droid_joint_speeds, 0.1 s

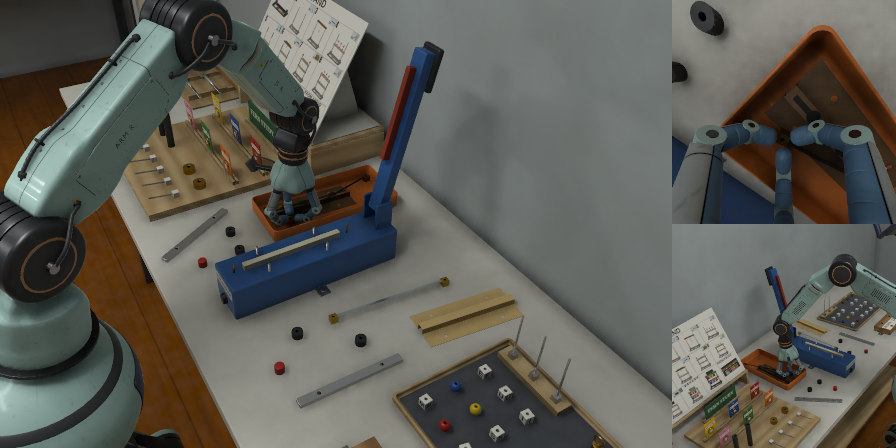R joints -24 44 90 -3 43 12, 466 223 16, -9 -2 -100, 97 24 -9, 18, tips 0 -17 132, 15 8 132, -14 8 132. Torso joints 268. Base. Camera 13 -769 863, 39 68 -62, 87 -49 0

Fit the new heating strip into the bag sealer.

[-0.01, -0.14, 0.03, 0.00, 0.11, 0.00, 0.86, 0.000, 0.000, 0.000, 0.000, 0.000, 0.000, -0.005, 0.005, 0.010, 0.000, 0.000, 0.000, 0.00]
